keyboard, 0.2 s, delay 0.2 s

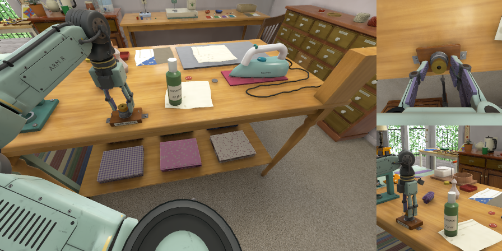R -242 347 415, 0 100 -1, 100 1 8, 50. Base. Camera 415, 0 74 67, 100 0 0

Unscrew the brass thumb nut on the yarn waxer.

> x44
